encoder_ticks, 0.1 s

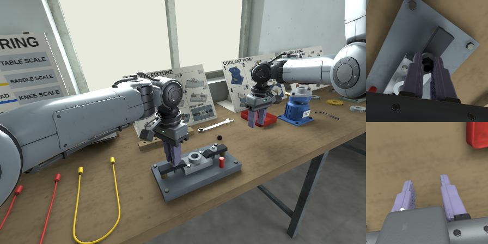R joints -23 -4 27 108 -53 -81 26, 251 -330 64, 1 0 -100, 1 -100 0, 40. L joints -17 19 -41 112 -29 -86 5, 191 66 82, 0 0 -100, 92 38 0, 16. Torso joints 639. Base. Camera -206 190 414, 82 -34 -46, -42 -91 -7
1786,1997,2355,3272,1443,1121,2344,40,1849,2260,1583,3323,1722,1067,2107,16,639,0,0,2048

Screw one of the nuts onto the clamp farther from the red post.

1786,1998,2355,3272,1443,1121,2344,40,1858,2246,1611,3313,1573,1067,1907,0,639,0,0,2048
